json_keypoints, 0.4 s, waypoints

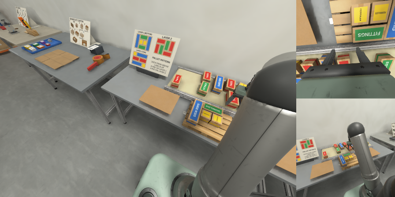R 537 -80 81, 0 0 -100, 1 100 0, 67. Base. Camera -2 188 549, 55 32 -78, 50 -86 0
{"arm": {"points": [536.7, -80.8, 201.3, 536.1, -123.8, 81.1, 536.9, -36.9, 81.5]}, "base": [0.0, 0.0, 0.000]}

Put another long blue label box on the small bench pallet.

{"arm": {"points": [616.1, -173.2, 197.4, 616.1, -216.5, 77.3, 616.9, -129.6, 77.5]}}
